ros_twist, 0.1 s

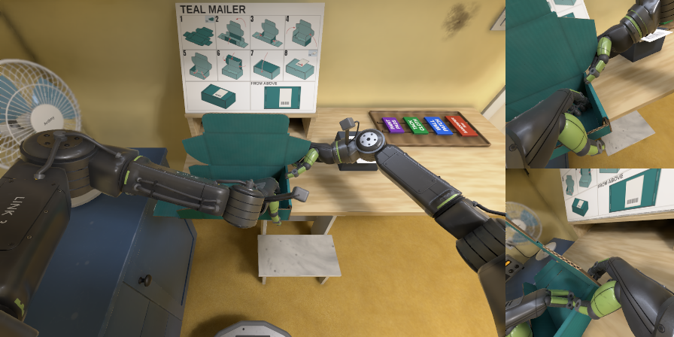R 517 -90 927, -44 74 -50, 89 43 -15, 45, tips 28 18 124, 24 78 126, 6 78 125, -10 41 63, -21 39 57. L 427 -65 883, 1 -35 -94, -100 1 -2, 69, tips 16 -4 124, 21 -88 126, 4 -87 125, -13 -83 121, -27 -85 109. Base. Head 0 49. Camera 101 -1 1410, 66 0 -75, 0 -100 0

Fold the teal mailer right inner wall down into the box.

right_twist: {linear: {x: -0.008, y: 0.022, z: -0.012}, angular: {x: -0.04, y: -0.11, z: -0.05}}
right_gripper: {position: 0.043}
right_thumb: {thumb_x: 0.000, thumb_y: 0.000, thumb_z: 0.000}
right_index: {index_x: 0.000, index_y: 0.000, index_z: 0.000}
right_middle: {middle_x: 0.000, middle_y: 0.000, middle_z: 0.000}
right_ring: {ring_x: 0.000, ring_y: 0.000, ring_z: 0.000}
right_little: {little_x: -0.003, little_y: 0.000, little_z: 0.011}
left_twist: {linear: {x: 0.000, y: 0.000, z: 0.000}, angular: {x: 0.00, y: 0.00, z: 0.00}}
left_gripper: {position: 0.067}
left_thumb: {thumb_x: 0.000, thumb_y: 0.000, thumb_z: 0.000}
left_index: {index_x: 0.000, index_y: 0.000, index_z: 0.000}
left_middle: {middle_x: 0.000, middle_y: 0.000, middle_z: 0.000}
left_ring: {ring_x: 0.000, ring_y: 0.000, ring_z: 0.000}
left_little: {little_x: 0.000, little_y: 0.000, little_z: 0.000}
cmd_vel: {linear: {x: 0.000, y: 0.000}, angular: {z: 0.00}}
head: {pan: 0.00, tilt: 0.00}
